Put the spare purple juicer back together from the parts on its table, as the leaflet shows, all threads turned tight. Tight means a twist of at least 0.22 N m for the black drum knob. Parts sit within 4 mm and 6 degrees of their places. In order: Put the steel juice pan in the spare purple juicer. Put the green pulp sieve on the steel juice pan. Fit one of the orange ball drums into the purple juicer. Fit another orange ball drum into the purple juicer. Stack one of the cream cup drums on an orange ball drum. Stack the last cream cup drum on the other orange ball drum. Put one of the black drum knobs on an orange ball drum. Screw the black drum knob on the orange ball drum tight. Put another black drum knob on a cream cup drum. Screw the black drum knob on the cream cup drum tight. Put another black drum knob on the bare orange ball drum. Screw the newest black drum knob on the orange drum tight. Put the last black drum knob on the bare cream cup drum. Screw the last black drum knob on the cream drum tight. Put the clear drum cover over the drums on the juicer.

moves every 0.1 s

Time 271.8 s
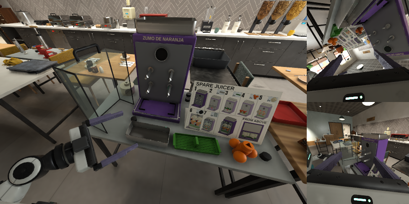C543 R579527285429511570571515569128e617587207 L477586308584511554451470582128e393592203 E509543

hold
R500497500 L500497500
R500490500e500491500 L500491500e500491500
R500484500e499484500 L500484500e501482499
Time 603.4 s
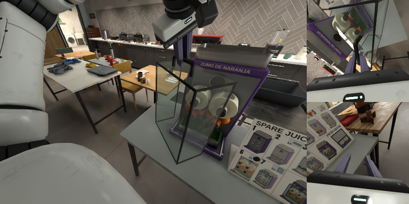C536 R627639233582553521496543410057e552606146 L526527349528578556418550471013e438489320 E540536

L526506464501475500500e560472477
L526507465501475500500e564478473
L524508469501477500500e559487473
L521506474501479499500e551494475
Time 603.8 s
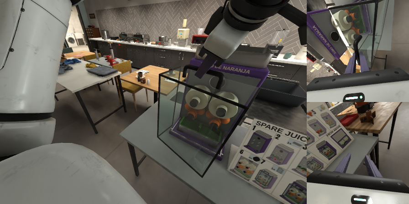C536 R627639233582553521496543410057e552606146 L539532332501578562438549439013e466479310 E540536

L516504481501484499500e538499481
L511501487501490500500e525501486
L505500493501496500500e512500493
Le503499497
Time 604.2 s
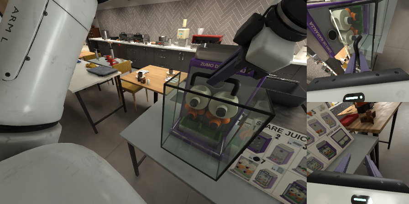C536 R627639233582553521496543410057e552606146 L544535326490578562451550429013e478480303 E540536

hold
L499496499500500500500
L500496500
L504497505
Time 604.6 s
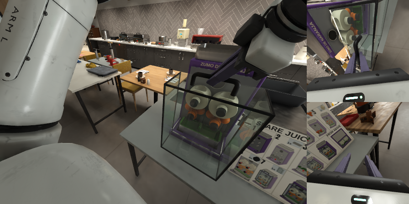C536 R627639233582553521496543410057e552606146 L545534327490578562450550429013e478480303 E540536

L509498512501500501500
L513499517
L516500520
L518498523501500500500e515508500
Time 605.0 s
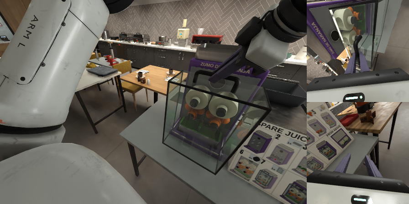C536 R627639233582553521496543410057e552606146 L550535334489578562450549429013e483483305 E540536

L519497524e517509498
L520497524502500500500e519511497
L521497523502501500500e520513497
L520496524e521514496
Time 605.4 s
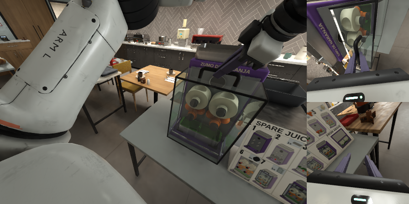C536 R627639233582553521496543410057e552606146 L558536344488577562449549429013e492489304 E540536

L519497523501500500500e522515495
L517497520502500500500e521515494
L514496516e518513493
L510495511e515511493
